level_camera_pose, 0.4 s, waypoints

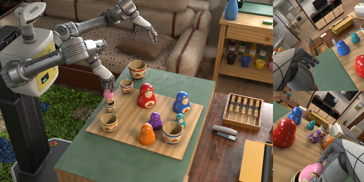R -162 1136 1496, 0 100 0, 80 0 -60, 19, tips 15 26 134, 17 74 135, 7 49 68, -11 47 60. L 36 982 1755, 0 100 0, -96 0 29, 104, tips 9 10 133, 25 -112 135, 6 -113 135, -11 -113 131. Base. Camera 1297, 0 61 79, 100 1 0
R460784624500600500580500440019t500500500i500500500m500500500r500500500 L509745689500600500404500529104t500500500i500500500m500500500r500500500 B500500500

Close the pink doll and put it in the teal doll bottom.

R460795624501600499580499440004t504527492i504473491m500499501r500499500 L509746689500600500404500529104
